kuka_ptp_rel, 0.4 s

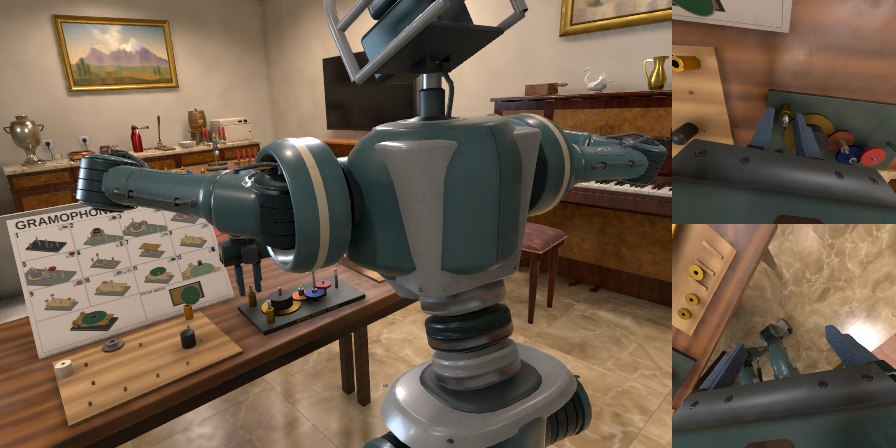R joints 132 99 -117 136 -83 105 -111, 268 -370 975, -1 0 -100, -50 -86 0, 110. L joints 100 45 -115 107 91 -71 61, 439 199 860, 0 1 -100, 1 -100 -1, 27. Torso joints 360. Base. Camera -481 416 1272, 86 -42 -28, -46 -89 -6

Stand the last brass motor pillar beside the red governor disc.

R: PTP_REL {A1 -0.21, A2 0.11, A3 -0.24, A4 0.02, A5 -0.35, A6 -0.28, A7 -0.12}
L: PTP_REL {A1 2.64, A2 7.71, A3 -0.40, A4 -4.08, A5 2.74, A6 -2.68, A7 -10.13}
L: GRIP(32.2)
SET_torso({t1 1.8})
